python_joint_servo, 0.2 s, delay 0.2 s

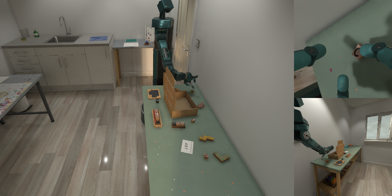R joints -29 46 53 79 -110 91, 409 393 89, -42 44 -80, 62 -51 -60, 56, tips 0 -36 152, 32 18 152, -31 18 153. Torso joints 605. Base. Camera 1964 362 929, -80 -22 -55, -26 97 -1
arm.servo_j([-0.500, 0.802, 0.917, 1.382, -1.917, 1.587])
arm.gripper.move(0.056)
arm.move_thumb(0.000, -0.036, 0.152)
arm.move_index(0.032, 0.018, 0.152)
arm.move_middle(-0.031, 0.018, 0.153)
torso.move(0.605)
base.move(0.000, 0.000, 0.000)

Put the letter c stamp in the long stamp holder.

arm.servo_j([-0.496, 0.909, 0.684, 1.344, -1.881, 1.464])
arm.move_index(0.031, 0.019, 0.152)
base.move(0.000, 0.000, -0.001)
